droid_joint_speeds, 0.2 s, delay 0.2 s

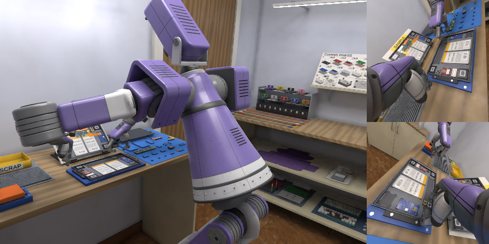R joints 108 28 -102 98 86 -41 -12, 464 40 844, -1 -3 -100, 17 98 -3, 17, tips 17 24 107, 17 69 108, 6 43 74, -10 40 66. L joints 54 83 -43 114 92 -42 -23, 434 301 871, 0 -1 -100, -71 71 -1, 0, tips 21 -44 80, 17 -47 124, 7 -43 74, -10 -40 66. Torso joints 414. Base. Camera -536 728 1316, 64 -72 -25, -74 -67 5

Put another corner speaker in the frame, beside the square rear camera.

[-0.11, 0.51, 0.04, 0.49, -0.83, -0.11, 1.05, 0.80, 0.000, 0.000, 0.000, 0.000, 0.000, 0.000, 0.000, 0.000, 0.000, 0.000, 0.000, 0.000, 0.17, -0.67, -0.08, 0.15, -0.81, -0.47, 0.76, 1.00, 0.000, 0.000, 0.000, 0.000, 0.000, 0.000, 0.000, 0.000, 0.000, 0.000, 0.000, 0.000, 0.000, 0.000, 0.000, 0.00]
